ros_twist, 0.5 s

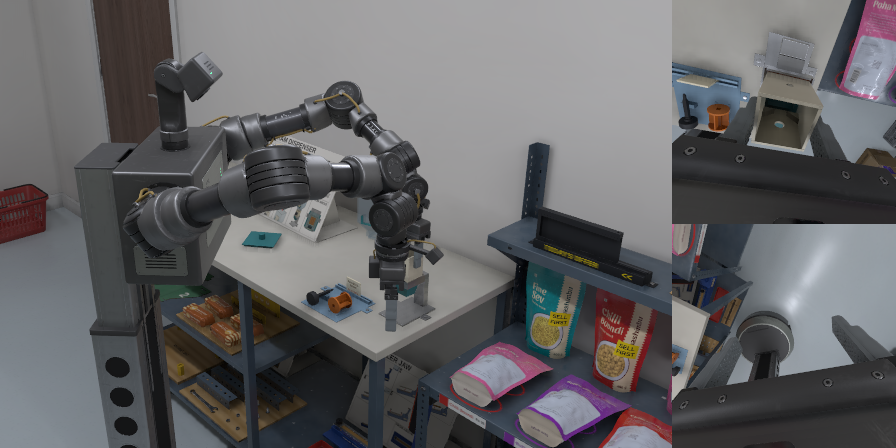R 550 -314 1105, 0 0 -100, 0 -100 0, 110. L 604 159 986, 0 0 -100, 72 -70 0, 57. Base. Camera 516 -1604 1854, -5 92 -40, 100 6 0

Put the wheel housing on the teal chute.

right_twist: {linear: {x: 0.000, y: 0.000, z: 0.000}, angular: {x: 0.00, y: 0.00, z: 0.00}}
right_gripper: {position: 0.110}
left_twist: {linear: {x: 0.000, y: 0.000, z: 0.000}, angular: {x: 0.00, y: 0.00, z: 0.00}}
left_gripper: {position: 0.073}
cmd_vel: {linear: {x: 0.000, y: 0.000}, angular: {z: 0.000}}
